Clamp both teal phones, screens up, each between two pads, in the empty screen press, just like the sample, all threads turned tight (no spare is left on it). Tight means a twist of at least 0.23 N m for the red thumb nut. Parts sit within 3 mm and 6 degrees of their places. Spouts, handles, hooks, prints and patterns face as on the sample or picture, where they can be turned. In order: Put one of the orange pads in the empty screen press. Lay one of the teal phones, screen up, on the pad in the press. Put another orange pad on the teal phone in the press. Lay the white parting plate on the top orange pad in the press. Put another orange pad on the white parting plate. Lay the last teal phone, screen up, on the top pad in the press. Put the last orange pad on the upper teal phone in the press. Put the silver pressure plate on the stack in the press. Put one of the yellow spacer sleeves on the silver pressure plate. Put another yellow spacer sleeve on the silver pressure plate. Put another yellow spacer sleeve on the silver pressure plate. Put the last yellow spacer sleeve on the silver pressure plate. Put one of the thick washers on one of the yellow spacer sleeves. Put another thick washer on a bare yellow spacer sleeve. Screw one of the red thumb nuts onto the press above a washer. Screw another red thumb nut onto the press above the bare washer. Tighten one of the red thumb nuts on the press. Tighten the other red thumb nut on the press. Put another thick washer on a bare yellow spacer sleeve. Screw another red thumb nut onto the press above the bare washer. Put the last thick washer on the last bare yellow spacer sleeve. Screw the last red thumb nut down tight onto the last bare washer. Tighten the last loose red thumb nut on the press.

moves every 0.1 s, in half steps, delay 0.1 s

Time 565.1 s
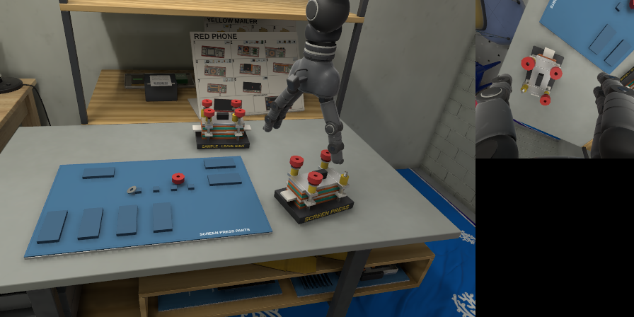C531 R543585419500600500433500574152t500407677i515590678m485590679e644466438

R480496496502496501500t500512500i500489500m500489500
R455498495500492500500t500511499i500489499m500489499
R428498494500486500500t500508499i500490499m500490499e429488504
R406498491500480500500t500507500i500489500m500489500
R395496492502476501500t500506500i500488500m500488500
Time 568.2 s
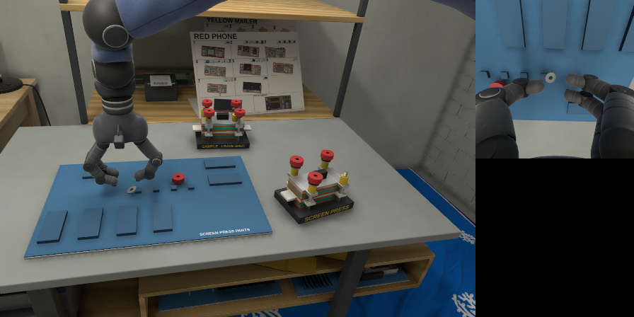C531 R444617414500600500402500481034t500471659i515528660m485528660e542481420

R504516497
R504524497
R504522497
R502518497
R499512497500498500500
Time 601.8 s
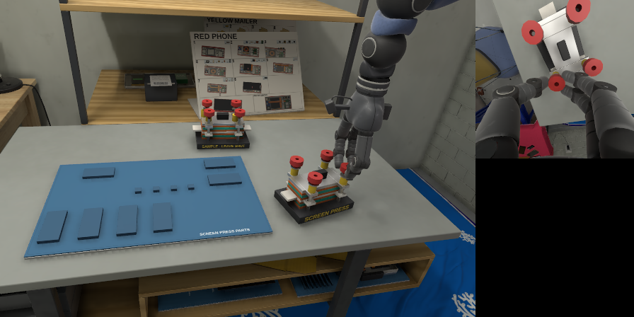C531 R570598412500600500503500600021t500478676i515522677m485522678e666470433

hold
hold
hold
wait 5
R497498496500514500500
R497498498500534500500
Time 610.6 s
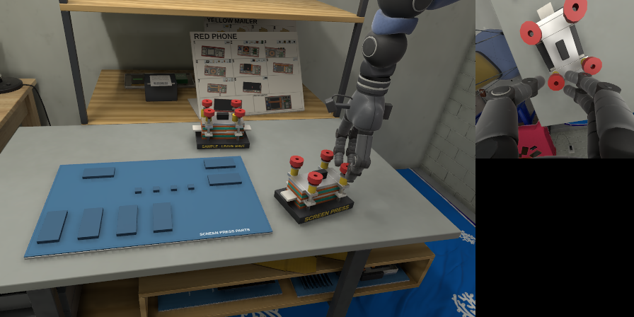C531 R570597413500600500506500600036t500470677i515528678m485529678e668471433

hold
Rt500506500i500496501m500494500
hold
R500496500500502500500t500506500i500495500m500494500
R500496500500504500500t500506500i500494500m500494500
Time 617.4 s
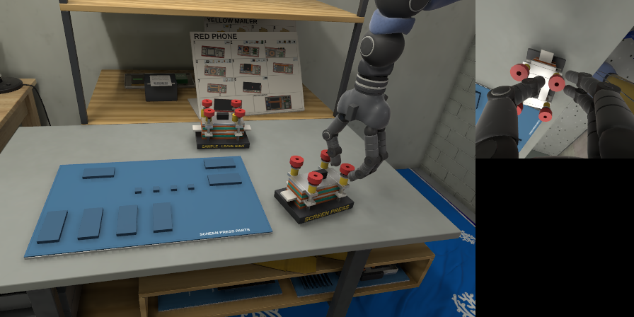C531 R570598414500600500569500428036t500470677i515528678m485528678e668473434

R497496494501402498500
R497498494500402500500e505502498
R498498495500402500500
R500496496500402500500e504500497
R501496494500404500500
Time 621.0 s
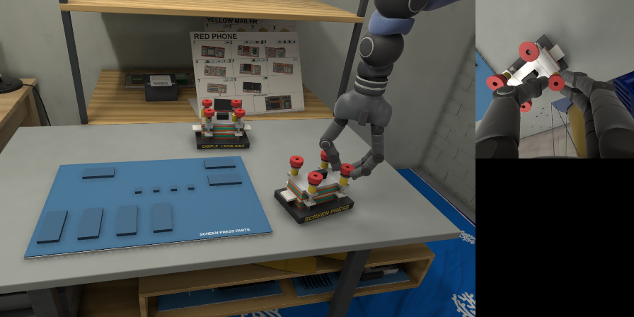C531 R570598414500600500593500463019t500479676i515520678m485520678e667473434

R502496501502598501500e510506499
R503496499500600500500
R503496499500600500500e514506499
R503496499500598500500
R503496499502598501500e513508498
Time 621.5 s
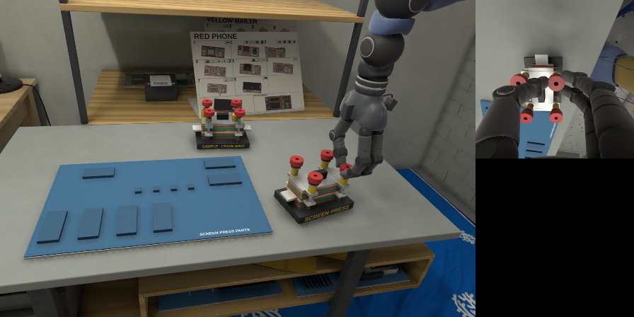C531 R570598414500600500529500404019t500479676i515520678m485520678e668474434

R504496497500598500500
R504496497500598500500e510506499
R504496497500598500500
R503496495502600501500e510506499
R503496495502598501500
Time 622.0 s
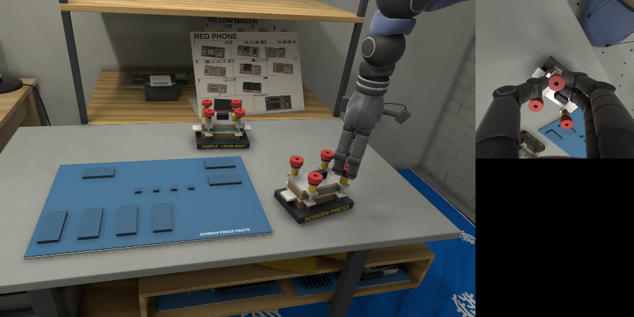C531 R571598414500600500444500417019t500479676i515520678m485520678e669475434

R503496495500598500500e510504499
R500496496500598500500
R500496496500598500500e507506499
R501496494500598500500
R500496496500600500500e509506500
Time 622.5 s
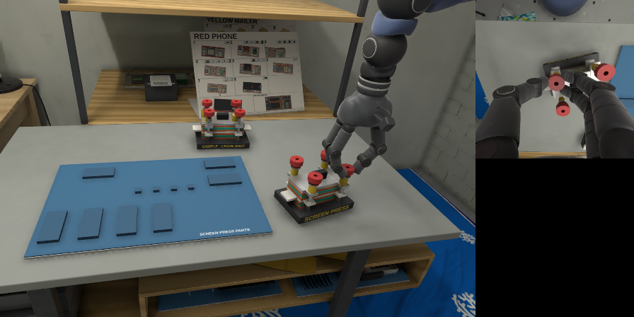C531 R571598413500600500400500492019t500479676i515520678m485520678e670475434

R498498495500600500500
R498496495500588500500e504504500
R500496496500564500500
R500496496500540500500
hold
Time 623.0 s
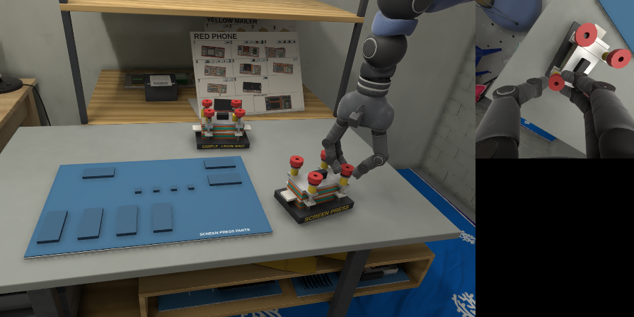C531 R571598413500600500424500565019t500479676i515520678m485520678e669476434

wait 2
Rt500507498i500494498m500493498
Rt500501500i500499500m500499500
R499498497500498500500t500499500i500501500m500501500
R499498497500494500500t500497500i500502500m500503500
R501498498500482500500t500496500i500504500m500504500
R501498498500464500500t500494500i500506500m500506500e506498497
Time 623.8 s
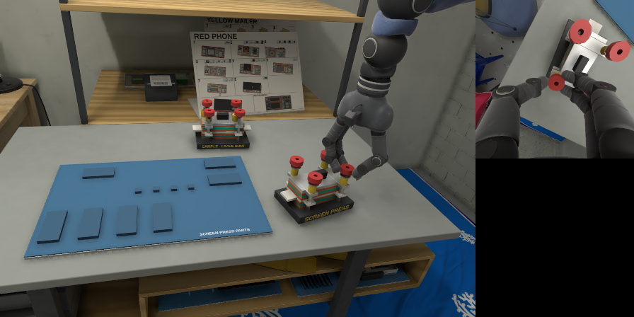C531 R571598413500600500429500570023t500477677i515522678m485522679e670476434

R501498498501438498500i500506500
R499496497503416499500
R500498500500406500500i500501500e508506498
R500498500500404500500
R500496500500404500500e508502498
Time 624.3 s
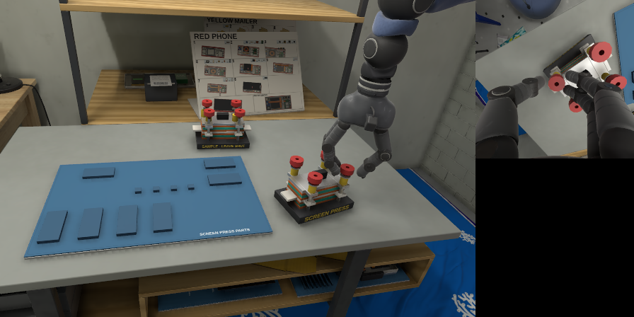C531 R571598413500600500402500518035t500471677i515529678m485528679e670476434

R500496500501404498500
R498496499501404498500e504500500
R498498499500404500500
R498498499500404500500e508502498
R498498499500404500500
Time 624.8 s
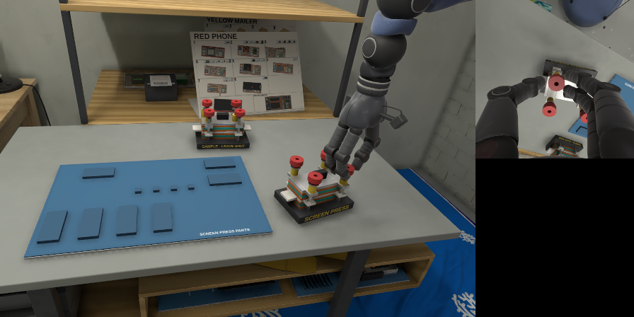C531 R571598414500600500423500436035t500471677i515528678m485528679e670475434

R497496498503404499500e503496499
R497496498503404499500
R497496498501404498500e502502501
R497498498500402500500e501504498
R497498498500400500500
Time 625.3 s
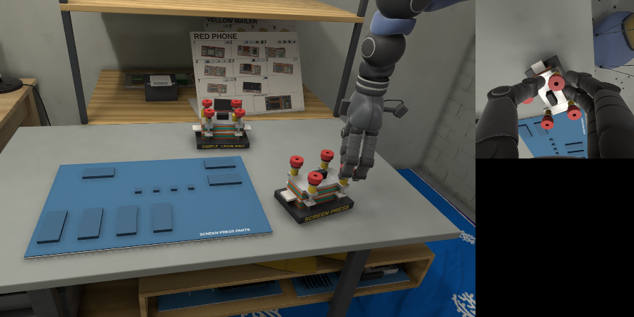C531 R570598414500600500499500400035t500471677i515528678m485528679e669474434

R497498496500400500500e501500498
R497498496501400498500
R497496496501400498500e500498500
R498496495500400500500
R498496495500400500500e504500497
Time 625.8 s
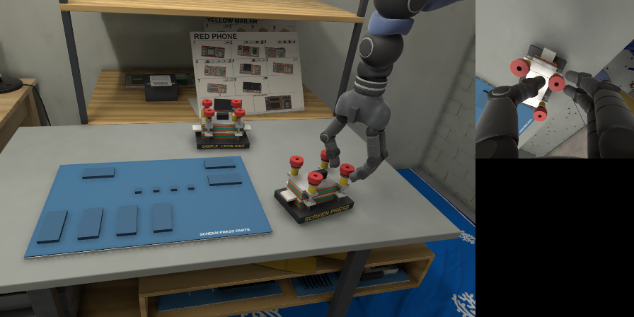C531 R570598414501600500579500438035t500471677i515528678m485528679e667473434

R498498495500400500500
R498498495500400500500e504498497
R499498493500398500500
R499496493502398501500e506500497
R500496496502400501500
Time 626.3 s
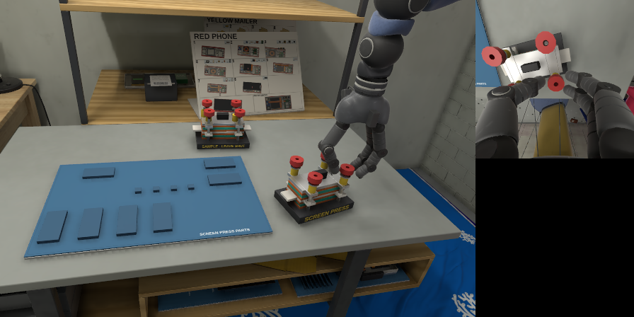C531 R569598413500600500597500525035t500471677i515528678m485528679e667472434

R502496497501400498500
R502498497501400498500e505502498
R500498496500400500500
R500496496500404500500e508500498
R503498495501420498500
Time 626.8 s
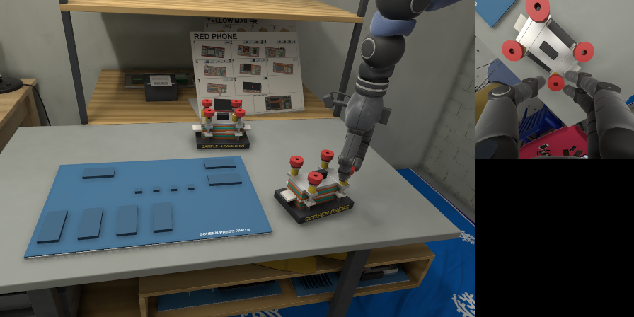C531 R570598413500600500540500592035t500471677i515528678m485528679e667471433

R502498497501444498500
R501498498500468500500
hold
hold
hold
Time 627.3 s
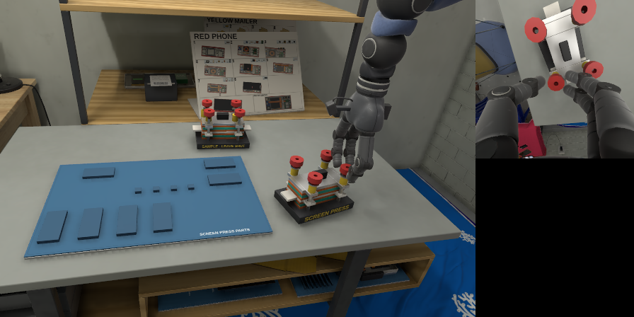C531 R570598413500600500495500600035t500471677i515528678m485528679e668471433

Rt500502500i500498500m500497500
Rt500505500i500495500m500494500
R499498497500502500500i500495500m500494500
Rt500505500i500495500m500494500
R499496497500504500500t500505500i500495500m500494499
R499496497500508500500t500505500i500495500m500494499
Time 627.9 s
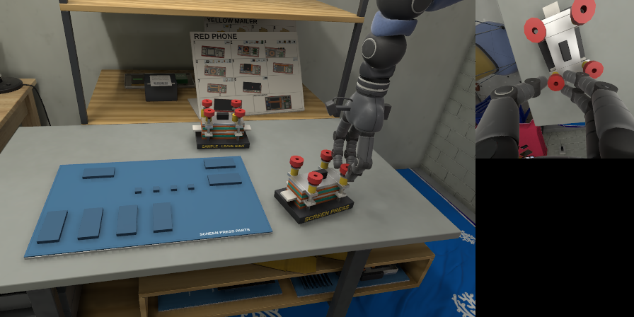C531 R570598413500600500496500600024t500476677i515523678m485522679e668471433

R499496497500518500500t500501500i500499500m500498500
R499496497500530500500t500506497i500496498m500495498e504500497
R497498496500558500500t500511495i500492496m500491496
R497498496500582500500t500513495i500491497m500490496e503504499
R497496498500596500500t500511496
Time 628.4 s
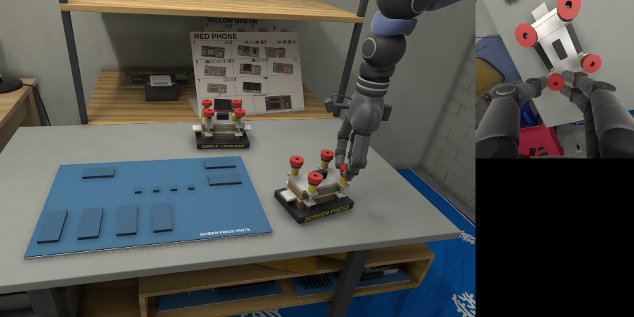C531 R570598413500600500521500598020t500478676i515521678m485520678e667471433

R497496498500598500500t500512496m500490497e504506500
R498496499500598500500t500514495i500490497m500488496
R497496501502596501500e511508501
R497496501502598501500
R499496502500598500500e509506500
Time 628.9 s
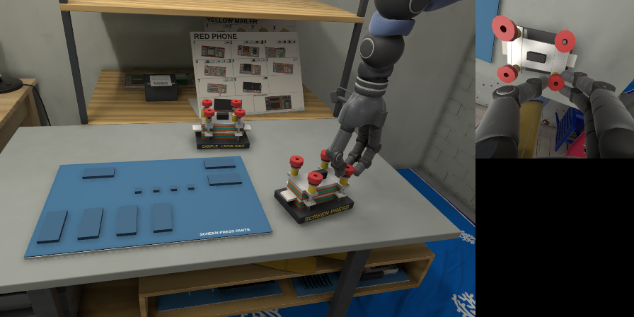C531 R570598413500600500588500547019t500478676i515520678m485519678e667472434

R499496502499598502500
R499496502500598500500e512504500
R500496500500598500500
R500496500502596501500e510506499
R502496501502598501500
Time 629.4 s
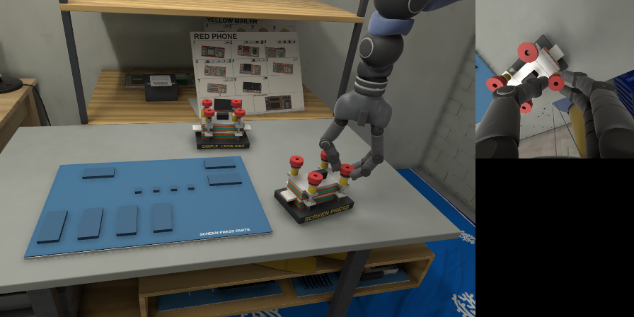C531 R570598414500600500592500461019t500479676i515520678m485519678e667473434

R502496501500596500500e512508500
R502496501500596500500
R503496499500598500500e512510500
R503496499502598501500e514508499
R503496499502598501500
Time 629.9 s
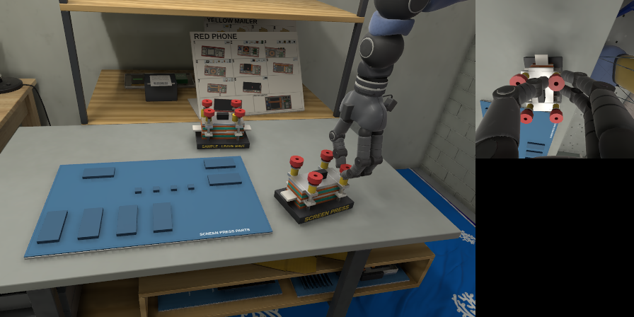C531 R570598414500600500528500404019t500479676i515520678m485520678e668474434

R504496497500598500500e510508499
R504496497500598500500
R504496497500598500500e513504498
R504496497500596500500
R503496495500598500500e510506499
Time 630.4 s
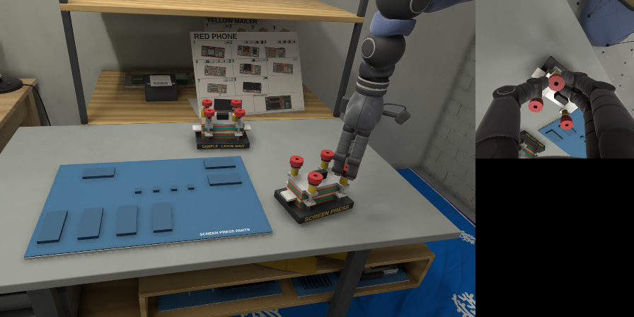C531 R571598414500600500444500417019t500479676i515520678m485520678e669475434

R503496495502598501500
R503496495500598500500e505508498
R501496494500596500500
R500496496500596500500e504504500
R500496496500598500500
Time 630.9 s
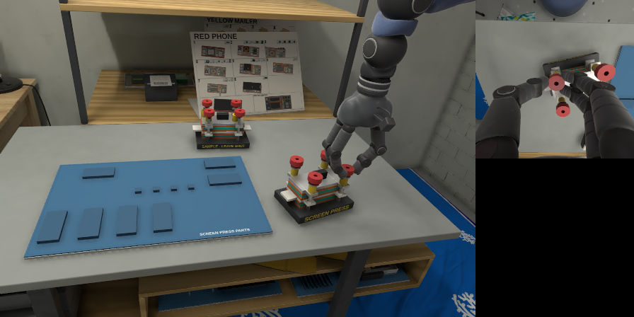C531 R571598413500600500400500492019t500479676i515520678m485520678e670476434

R500496496500598500500e503504499
R498498495500592500500
R498496495500570500500
R499496497500548500500e505504498
R499496497500524500500
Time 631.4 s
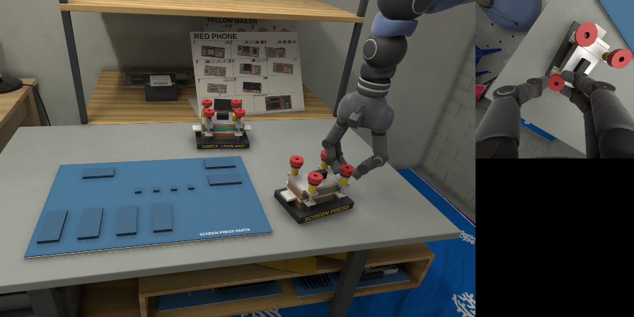C531 R571598413500600500425500566019t500479676i515520678m485520678e670477434

Rt500512495m500489496
Rt500513495m500488496
Rt500509496i500493497m500492497
Rt500506498i500495498m500494498
Rt500502500i500498500m500498500
R500496496500498500500t500499500i500501500m500501500
Rt500498500i500502500m500502500
R501498498500494500500t500497500i500503500m500503500
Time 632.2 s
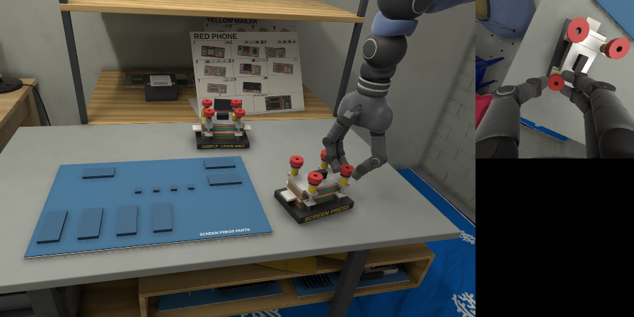C531 R571598413500600500432500573021t500478677i515521678m485521679e669476434

R501498498500480500500t500496500i500504500m500505500
R501498498501462498500t500495500i500506500m500507500
R501498498501438498500m500505500e503500499
R498498499500416500500i500502500
R500496500500404500500t500499500e508502498
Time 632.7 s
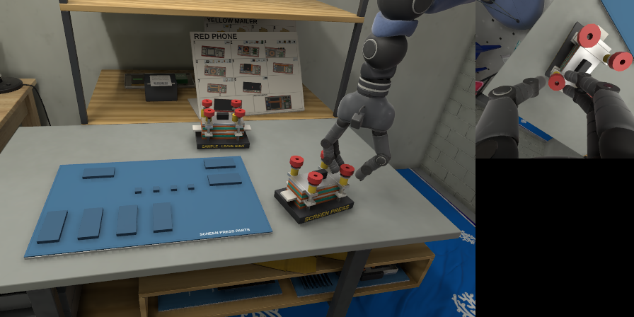C531 R571598413500600500415500552034t500472677i515528678m485528679e669476434

R501496498500404500500m500500499
R500496500503404499500e505500498
R500498500501404498500
R498498499501404498500e503500499
R498498499500404500500
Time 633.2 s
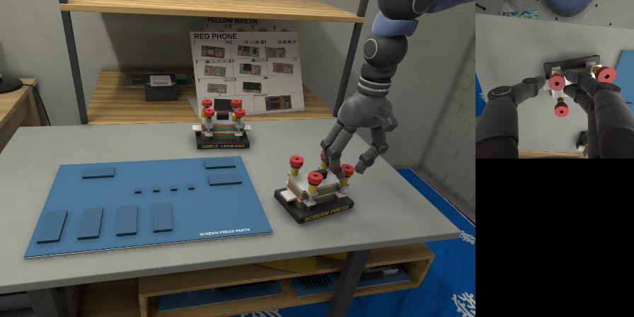C531 R571598414500600500405500468035t500471677i515528678m485528678e670476434

R498496499500404500500e506500497
R498496499500404500500
R497496498501404498500e502498501
R498498499501404498500
R497498498500402500500e501498498
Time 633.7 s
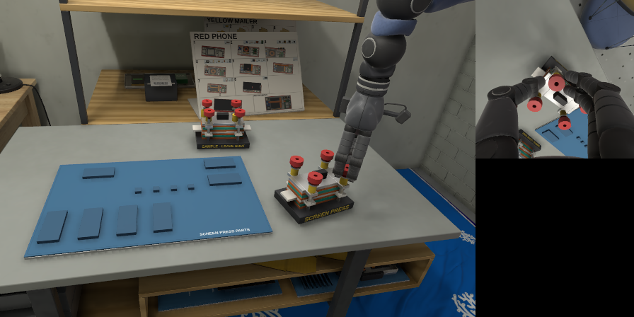C531 R571598414500600500463500407035t500471677i515528678m485528678e669475434

R497498498500402500500
R497496498502402501500e504500497
R497498496502400501500
R497496496501398498500e502502501
R498498495501400498500e498498499
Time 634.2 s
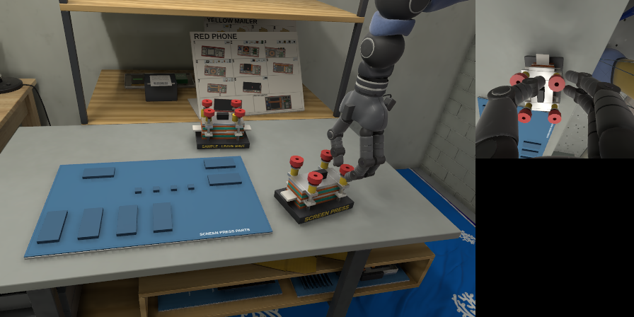C531 R570598414500600500550500413035t500471677i515528678m485528678e669474434

R496498495500400500500
R497498494500400500500e505500498
R498496495500400500500
R498496495501400498500e502498501
R500498496501398498500
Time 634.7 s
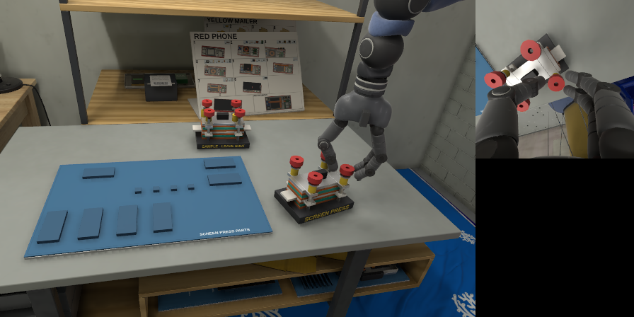C531 R569598414500600500599500487035t500471677i515528678m485528678e667472434

R501498494500398500500e506498497
R501498494500398500500
R501496494500398500500
R500496496500400500500e508504498
R502496497500402500500
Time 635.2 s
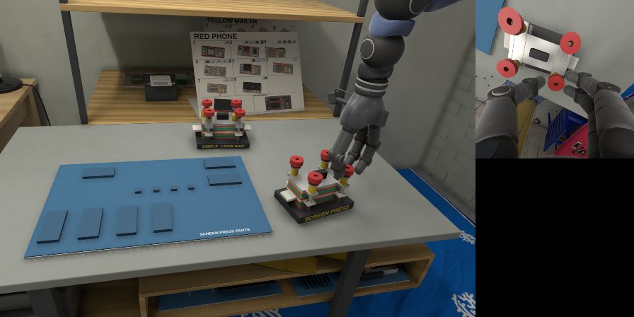C531 R570598413500600500570500571035t500471677i515528678m485528678e667472434

R502496497503404499500e508498498
R502498497501422498500
R499498497500446500500
R499498497500472500500
hold
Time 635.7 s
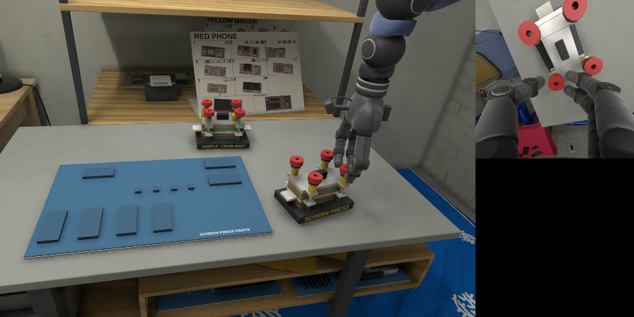C531 R570598413500600500503500600035t500471677i515528678m485528678e667471433

hold
Rt500503500i500497500m500498500
Rt500505500i500495500m500496500
R501496498500502500500t500505500i500495500m500496500
Rt500505500i500495500m500496500
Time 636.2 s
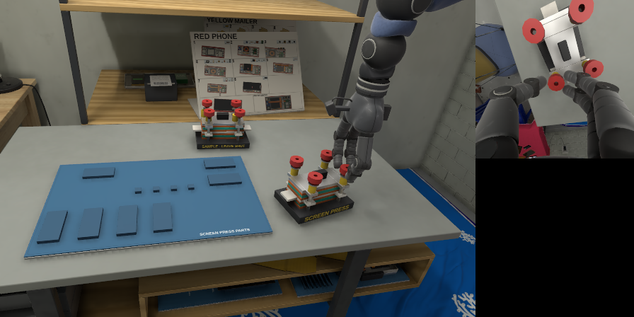C531 R570598413500600500499500600029t500474677i515525678m485526678e667471433

R499498497500504500500t500505500i500495500m500496500
R499498497500506500500t500501500i500495500m500496500
R499498497500516500500i500499500m500496501
R499498497500528500500i500500499m500496500e505502498
R499498497500536500500m500499500
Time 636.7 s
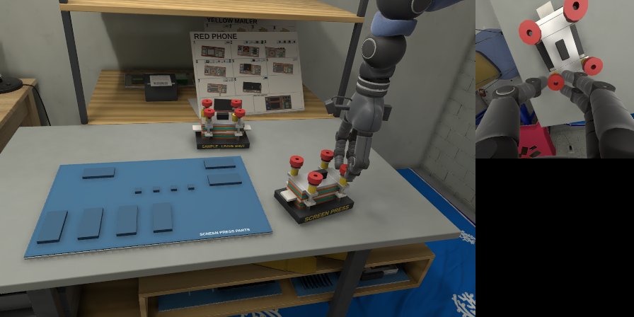C531 R570598413500600500508500600022t500476677i515522679m485521678e668471433

R497498496500538500500t500513496i500489497m500492497
R497498496500538500500t500522491i500482494m500485494
R499498497500540500500t500523490i500481493m500483493e504504500
R498498499502554501500i500481493
R498498499502572501500
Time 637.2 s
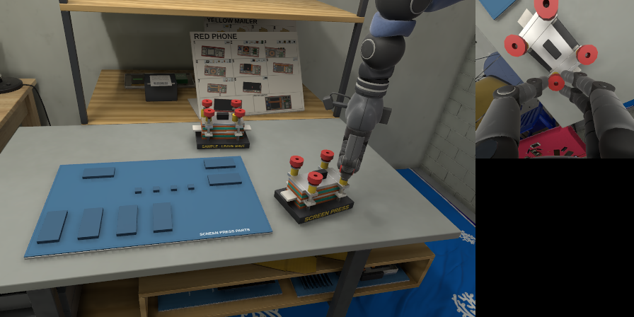C531 R570598413500600500543500590018t500479676i515520678m485519678e667471434

R498498499500580500500t500525489i500480493m500482493e506508501
R497498501500580500500t500528487i500477491m500479492
R497498501500580500500t500530485i500475490m500477491e509504500
R499498502499576502500
R500498500500548500500m500478490
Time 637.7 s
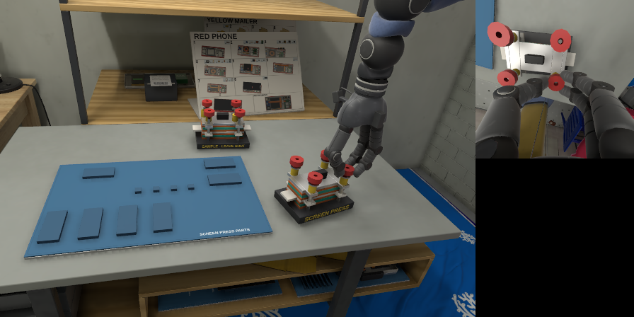C531 R570599413500600500592500540017t500479676i515519678m485519677e667472434

R498498499500520500500i500476490
R498498499
hold
hold
R498498499502504501500
R500498500502512501500
